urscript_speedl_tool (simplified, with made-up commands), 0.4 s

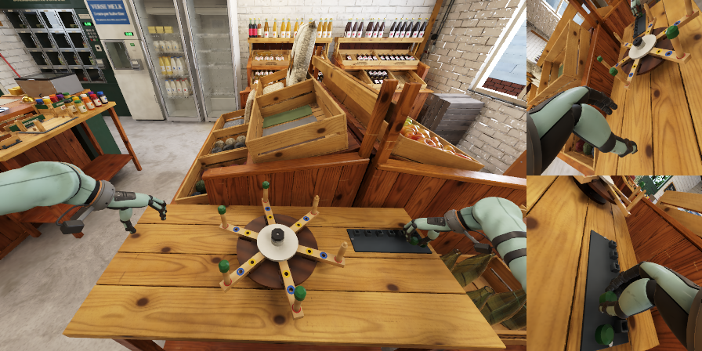R 492 552 371, 0 100 0, -81 0 58, 16, tips 13 25 106, 19 53 106, 4 53 106. L -298 400 322, 0 100 0, -78 0 -62, 58, tips 13 -3 105, 18 -75 105, 3 -75 105. Base. Head 1 32. Camera 1412, 0 61 79, 100 0 0

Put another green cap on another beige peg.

right: speedl(in_tool([0.068, 0.194, -0.128, 0.00, 0.00, 0.00]), a=5)
right: rq_move(253)
right: set_thumb([0.000, 0.000, 0.000])
right: set_index([0.000, 0.000, 0.000])
right: set_middle([0.000, 0.000, 0.000])
left: speedl(in_tool([0.000, 0.000, 0.000, 0.00, 0.00, 0.00]), a=5)
left: rq_move(68)
left: set_thumb([0.000, 0.000, 0.000])
left: set_index([0.000, 0.000, 0.000])
left: set_middle([0.000, 0.000, 0.000])
set_base([0.000, 0.000, 0.000])
set_head([0.00, 0.00])
